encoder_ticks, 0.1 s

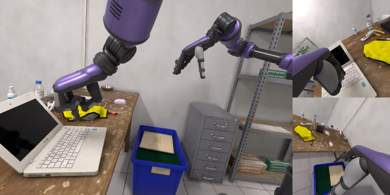R joints 109 11 -82 108 69 -100 93, 660 67 332, 0 0 -100, 100 0 0, 168, tips 26 -19 216, 37 182 218, 7 183 219, -22 184 213, -49 181 180. L joints -31 131 4 107 65 -47 116, 750 734 106, 8 -3 -100, -56 -83 -2, 0, tips 37 -77 140, 30 -82 217, 10 -77 130, -17 -70 116, -39 -68 104. Torso joints 397. Camera 172 932 350, 68 -70 -22, -69 -71 13
3285,2177,1114,3273,2831,915,3105,168,26,-19,216,37,182,218,7,183,219,-22,184,213,-49,181,180,1695,3543,2090,3265,2788,1516,3373,0,37,-77,140,30,-82,217,10,-77,130,-17,-70,116,-39,-68,104,397

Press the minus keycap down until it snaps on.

3285,2177,1114,3273,2832,916,3104,168,26,-18,216,37,182,218,7,183,219,-22,184,213,-49,181,180,1628,3546,2114,3281,2622,1466,3522,0,37,-78,140,30,-83,218,10,-77,130,-17,-70,116,-39,-68,105,397
